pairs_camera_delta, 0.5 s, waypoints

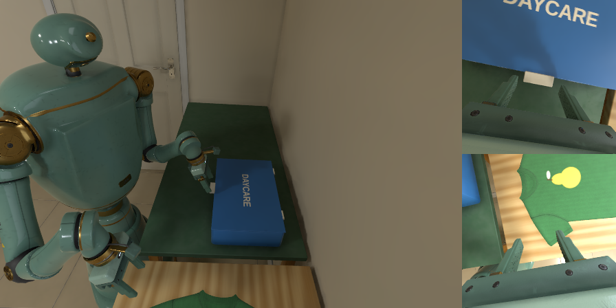R -241 314 617, 31 76 57, 2 60 -80, 61. L -91 119 1024, 32 77 56, -2 59 -81, 76. Base. Camera 1597, 5 -80 -59

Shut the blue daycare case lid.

R: rotation rx=-0.1 ry=+0.6 rz=+0.0 | L: position x=+0 y=-2 z=-1 rotation rx=-0.1 ry=+0.2 rz=-0.6 | base forward=+0 left=+0 turn_left=-0.1
